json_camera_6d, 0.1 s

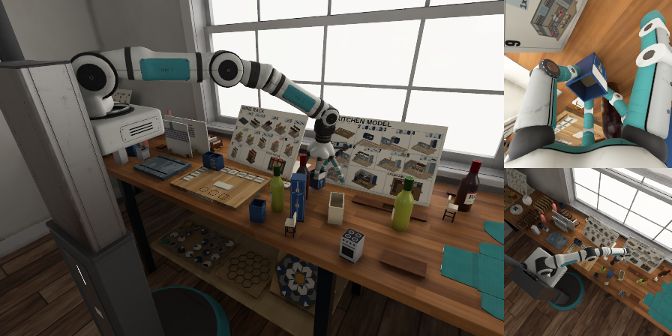R 269 19 1124, -2 85 53, -78 32 -53, 47, tips 0 -32 146, 100 -32 139, 17 27 146, -17 27 146, -101 -33 139. Base. Camera 614, -6 -89 -45
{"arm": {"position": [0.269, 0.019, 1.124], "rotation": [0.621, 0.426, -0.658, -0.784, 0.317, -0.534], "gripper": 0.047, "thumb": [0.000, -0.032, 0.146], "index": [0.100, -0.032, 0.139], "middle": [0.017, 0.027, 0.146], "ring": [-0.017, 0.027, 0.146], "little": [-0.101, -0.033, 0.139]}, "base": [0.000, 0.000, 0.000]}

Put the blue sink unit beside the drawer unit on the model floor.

{"arm": {"position": [0.266, -0.012, 1.108], "rotation": [0.621, 0.427, -0.658, -0.784, 0.315, -0.535], "gripper": 0.033, "thumb": [0.000, -0.017, 0.140], "index": [0.093, -0.030, 0.143], "middle": [0.016, 0.017, 0.143], "ring": [-0.015, 0.017, 0.143], "little": [-0.100, -0.033, 0.141]}, "base": [0.000, 0.000, 0.000]}
